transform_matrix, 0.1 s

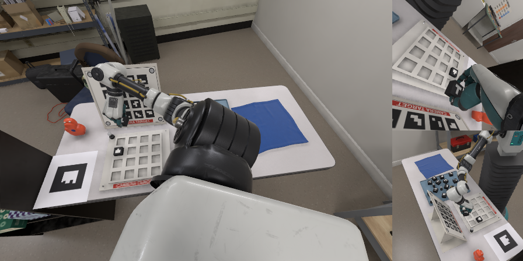R 456 -399 139, 21 -5 -98, -19 98 -9, 21, tips 15 21 124, 15 70 125, 6 45 63, -10 42 56, -22 42 51. Base. Head -75 57. Camera 13 -73 724, 13 -52 -84, -97 -26 1
matrix: -0.961 -0.186 0.206 0.456 -0.201 0.978 -0.053 -0.399 -0.192 -0.092 -0.977 0.139; gripper: 0.021; thumb: 0.015 0.021 0.124; index: 0.015 0.070 0.125; middle: 0.006 0.045 0.063; ring: -0.010 0.042 0.056; little: -0.022 0.042 0.051
base: 0.000 0.000 0.000
head: -1.309 0.995

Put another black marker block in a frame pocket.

matrix: -0.918 -0.346 0.193 0.434 -0.342 0.938 0.058 -0.371 -0.202 -0.013 -0.979 0.093; gripper: 0.006; thumb: 0.016 0.040 0.119; index: 0.017 0.053 0.121; ring: -0.011 0.042 0.056; little: -0.021 0.042 0.050
head: -1.307 0.995
